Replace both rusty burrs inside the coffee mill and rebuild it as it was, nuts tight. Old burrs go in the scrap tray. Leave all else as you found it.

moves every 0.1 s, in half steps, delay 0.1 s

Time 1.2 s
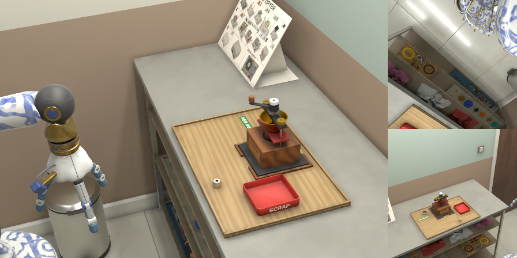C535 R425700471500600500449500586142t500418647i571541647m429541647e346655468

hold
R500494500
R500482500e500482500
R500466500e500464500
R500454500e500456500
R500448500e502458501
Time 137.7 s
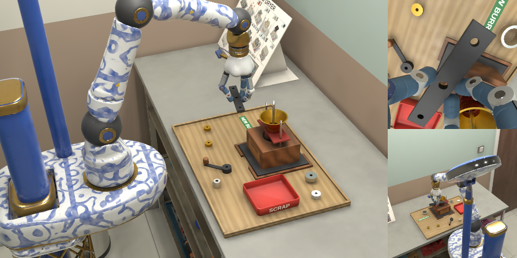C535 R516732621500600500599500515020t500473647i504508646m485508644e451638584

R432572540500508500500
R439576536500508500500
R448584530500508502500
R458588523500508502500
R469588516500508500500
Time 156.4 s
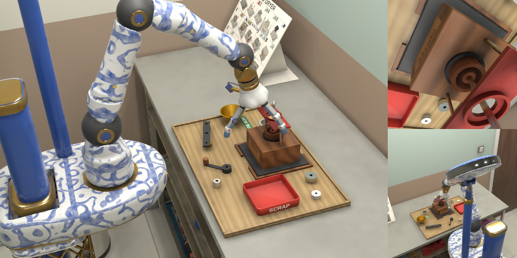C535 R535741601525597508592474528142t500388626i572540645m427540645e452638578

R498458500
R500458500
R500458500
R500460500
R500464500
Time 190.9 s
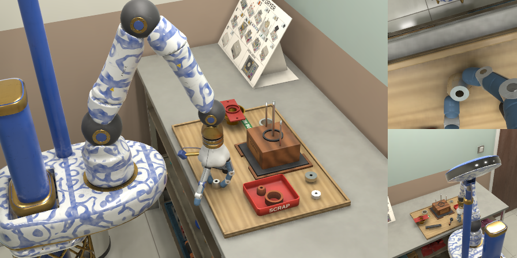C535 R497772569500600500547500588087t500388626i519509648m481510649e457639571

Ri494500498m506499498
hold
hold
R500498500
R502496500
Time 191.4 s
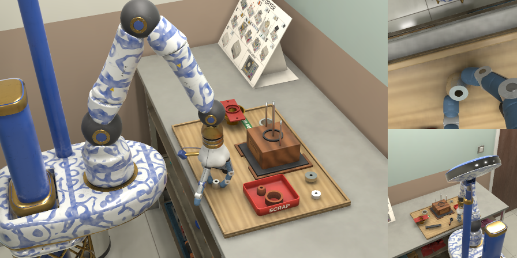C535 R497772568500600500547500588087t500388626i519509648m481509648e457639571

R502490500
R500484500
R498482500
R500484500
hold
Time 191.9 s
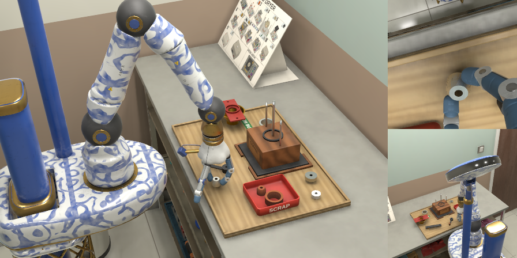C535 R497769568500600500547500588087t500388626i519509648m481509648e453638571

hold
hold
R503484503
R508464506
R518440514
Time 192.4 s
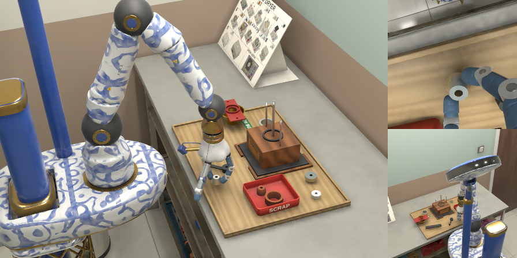C535 R498766569500600500547500588087t500388626i519509648m481509648e450637571

R533420525
R546412536
R554414542500498500500
R561418546
R566422549
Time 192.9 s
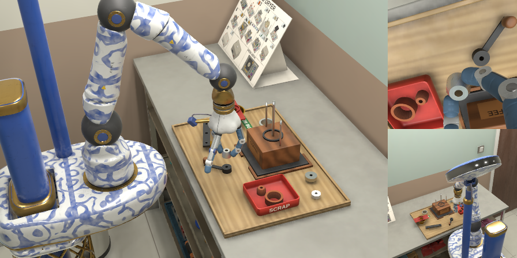C535 R509744577500600500547500588087t500388626i519509648m481509648e444635572

R569426552
R572430554
R574434555501498498500
R576438555
R574444555e555528531
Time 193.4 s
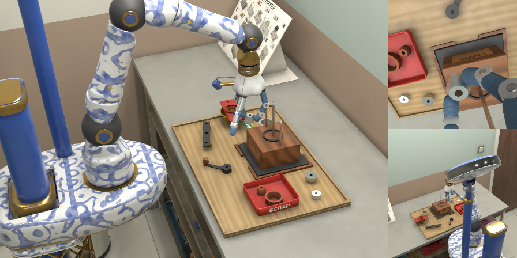C535 R529724592501600500546500589087t500388626i519509648m481509648e454639577

R571452552
R554468542
R536482526
R518492512
hold
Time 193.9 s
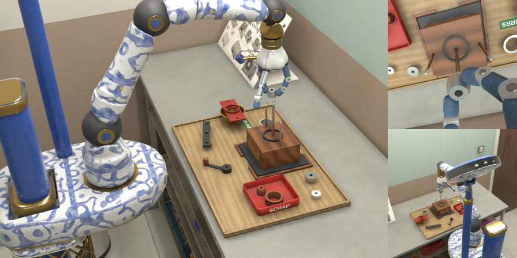C535 R543715602501600500546500589087t500388626i519509648m481509648e464645582

hold
R500500500500498500500
hold
hold
R501506498
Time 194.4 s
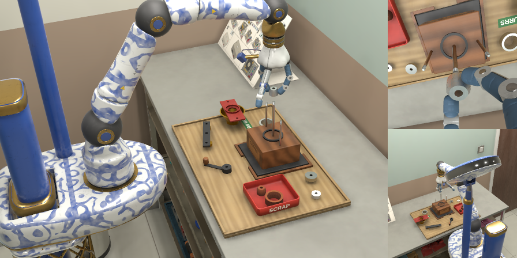C535 R543715602501600500545500589087t500388626i519509648m481509648e465645582

R501514498
R501522498
R501526498
R502522500500500498500
R500516500
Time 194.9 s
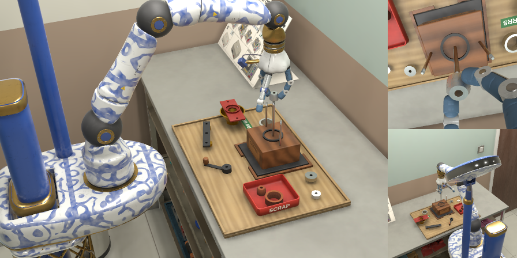C535 R544720602501600500545500589087t500388626i519509648m481509648e465645582

R500508500
R500506500
hold
hold
hold
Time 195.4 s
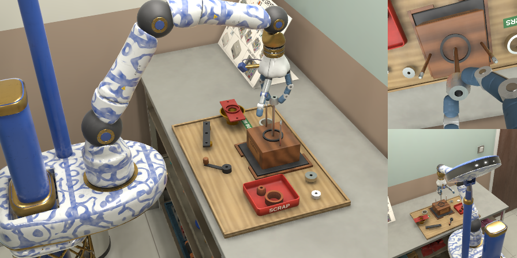C535 R544722602501600500545500589087t500388626i519509648m481509648e465645583

R500506498504500499500
R500514498509500496500
R499526496518500491500
R499538496524500488500
R499544494527500485500
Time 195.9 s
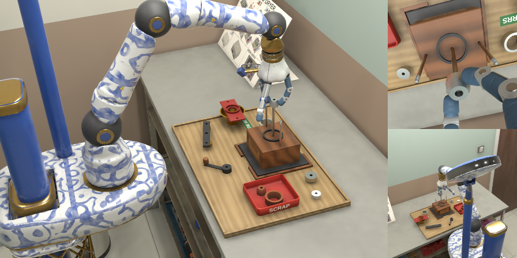C535 R544727602506599510545489589087t500388626i519509648m481509648e463643579

R499546494529500484500
R499546494527500485500
R499548496524500488500
R501548496516502492500
R501548496509502496500
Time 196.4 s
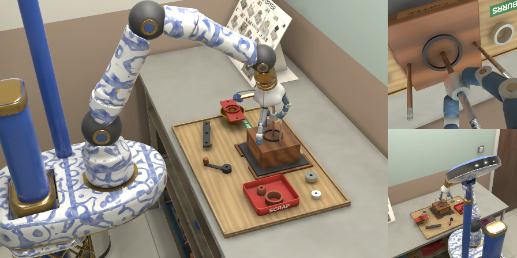C535 R543740602518593533542463583087t500388626i520509648m481509648e462642572

R500546498505500497500
R500544500
R500536500500500500500
R500528500
R500518500
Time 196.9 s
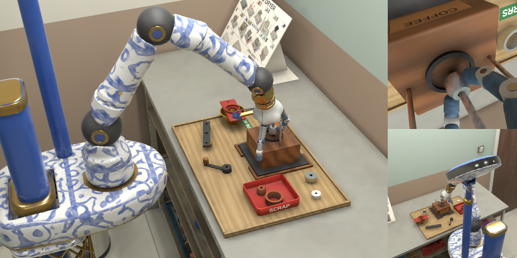C535 R543751602520591536541459581087t500388626i520509648m482509648e468645570

R502510500
hold
hold
R500500498
hold
Ri504502500m496502500
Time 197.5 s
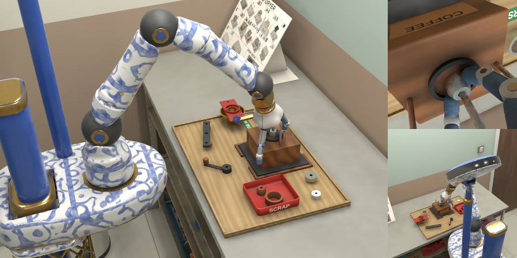C535 R543754602520591536541459581087t500388626i520509648m482509648e468646570

Rm496502499
Ri504502499
Ri504502500m495503500
Ri503503499m495503500
Ri503504499m496503500
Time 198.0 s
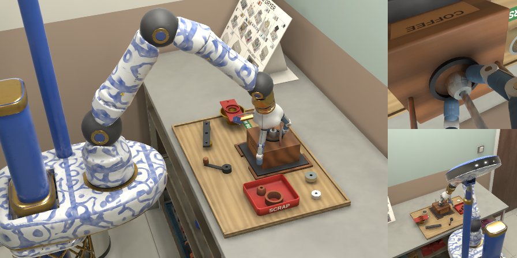C535 R544754601520591536541459581095t500388626i525512648m476513648e468646570

Ri503504499m496503499
Ri504504500m496503500
Ri505503500m495503500
Ri505503500m495504500
Ri505503500m495503500
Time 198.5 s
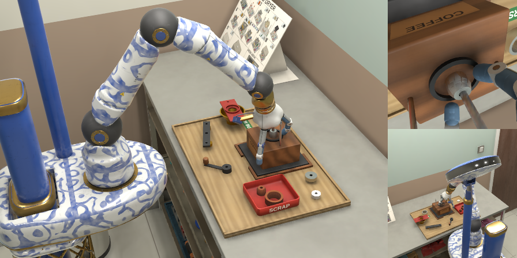C535 R543754601520591536541459581105t500388626i531517647m470517647e468646570

Ri505503500m495503500
Ri505503500m495503500
R500498500i505503500m495503500
R500492500m495503499
R500482500
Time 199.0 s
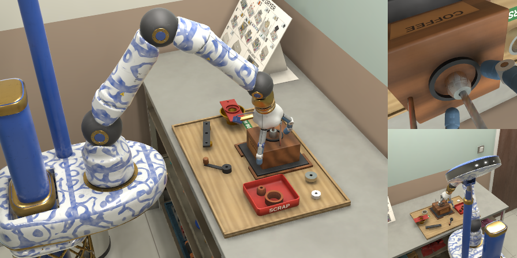C535 R544753601520591536541459581116t500388626i537521647m463521647e468646570

R500470500i502501500
R500458500m499501500
R500450500
R500446500
R500446500
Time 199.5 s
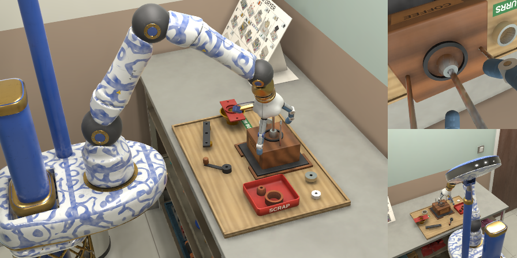C535 R544741601520591536541459581119t500388626i539522647m461523646e462642571

R500448502
R498450509499504502500
R499458519497510505500
R496476540496520507500
R496498563494526510500
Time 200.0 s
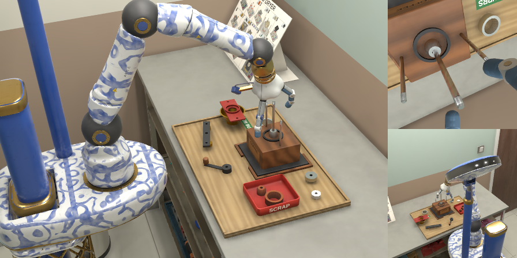C535 R543730606520593532550462578119t500388626i539522647m461523646e457640573

R494522582492528510500
R494538590492528508500
R492550589493526506500
R490560583495524505500
R492570574495522505500
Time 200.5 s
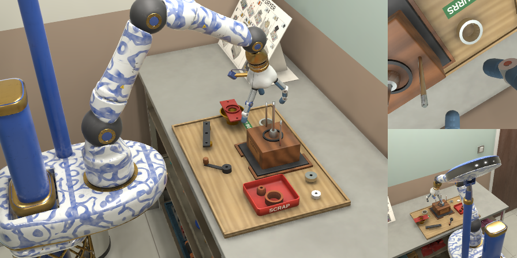C535 R541741629519596520570472565119t500388626i539522647m461523646e462645587

R494578566495522503500
R494580551495522503500
R494578534497520503500
R499560521498514500500
R500540508498508500500
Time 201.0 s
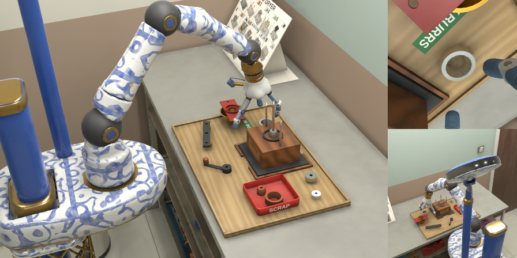C535 R540761641519597513582477552119t500388626i539522647m461523646e469655602

R499518502
hold
hold
hold
R500500500
R500506500
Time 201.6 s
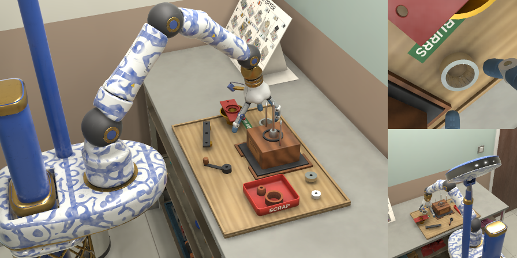C535 R540764641519597512583477552119t500388626i539522647m461523646e470656603

R500514500
R500526500
R500536502
R500536502
R500526500
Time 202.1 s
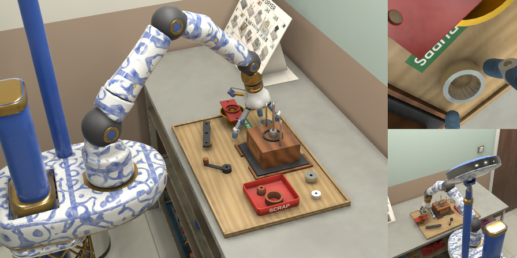C535 R540771642519597512583478552119t500388626i539522647m461523646e472659604

R498514499
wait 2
Rt500501500
hold
Ri491495500m508495501
hold
Rt500499500i491495500m508495501
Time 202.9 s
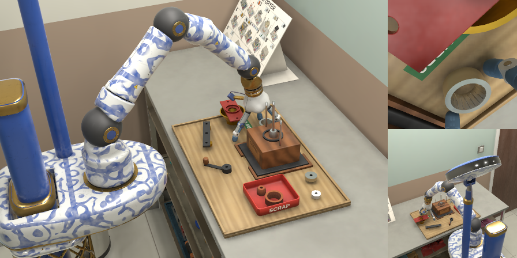C535 R540773642519597512583478552113t500389626i536520647m464521647e473660605

Ri491495500m509495500
Ri491496500m509495500
Rt500499500i491496500m510495499
Ri489497499
Rt500501500m509498498
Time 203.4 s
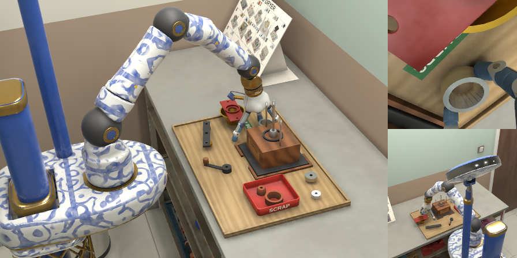C535 R540773642519597512583477552106t500387626i531516649m468516649e473660605

Rt500501500
Ri490498498
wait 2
R500500500
R500498500
R500492500
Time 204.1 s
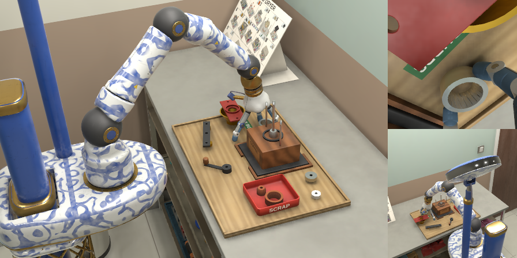C535 R540772642519597512583477552105t500388626i530515649m468516649e473660605

R500484500e491494504
R500480500
R500484500
R500490500
hold
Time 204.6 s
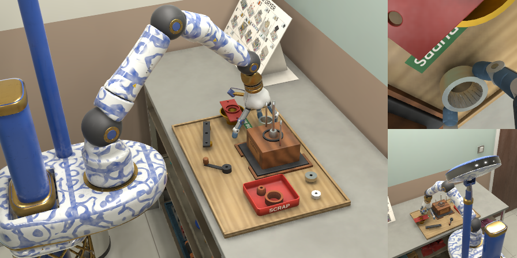C535 R540769642519597512583478552105t500388626i530515649m468516649e471658605

R500498500
hold
R500496500
R500482498
R499464496500498500500
R500438492502494500500
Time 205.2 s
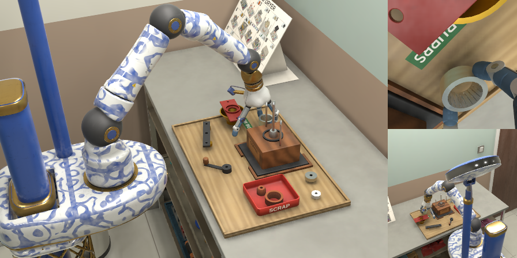C535 R540765641519597512582478552105t500388626i530515649m468516649e470656604

R500416485504488499500
R501404473504486499500
R503402462501484498500
R502404450503482497500
R503408439504482499500
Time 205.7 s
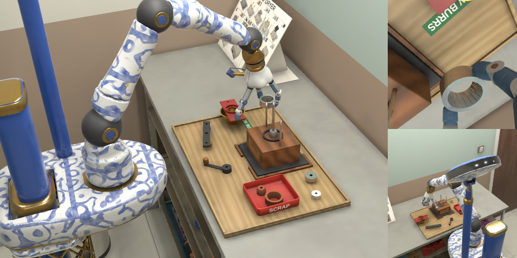C535 R540740633519597518574474562105t500388626i530515649m468516649e462646591

R503416429504482499500
R505424424503480497500
R506430418503480497500
R504438412505478497500
R503460415505474495500
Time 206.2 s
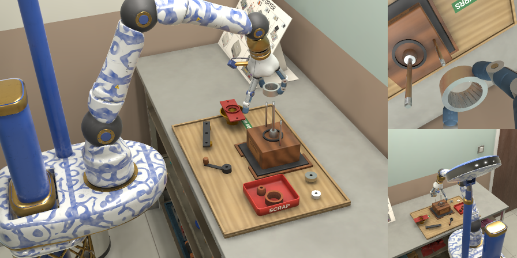C535 R541720612517595525560470574105t500388626i530515649m468516649e455639578

R503484423505472495500
R503514448505478497500
R503540470503486497500
R501556487501492498500
R500562498
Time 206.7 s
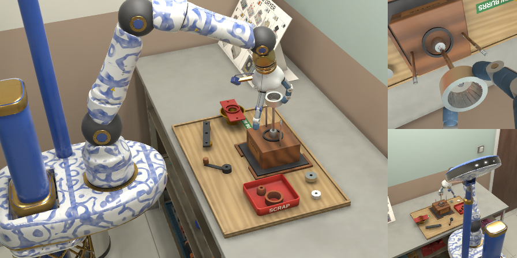C535 R542726600515594532545465582105t500388626i530515649m468516649e456639572

R500564500
R500564500
R500560498
R500554498
R498538500
